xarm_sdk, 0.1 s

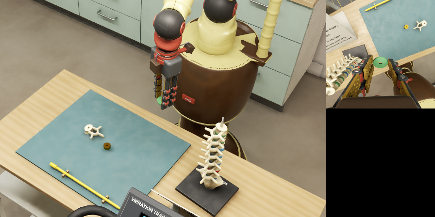R 582 111 364, 0 -1 -100, -34 -94 1, 37. Base. Camera 1500 678 1417, -60 -37 -72, -57 82 5
arm.set_servo_cartesian([582.2, 111.0, 364.2, 179.2, -0.1, -19.9])
arm.set_gripper_position(239)
base.move(0.0, 0.0, 0.0)

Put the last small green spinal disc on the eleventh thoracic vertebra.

arm.set_servo_cartesian([573.9, 158.3, 396.6, 179.4, 0.3, -15.8])
arm.set_gripper_position(211)
base.move(-0.1, 0.0, 0.0)
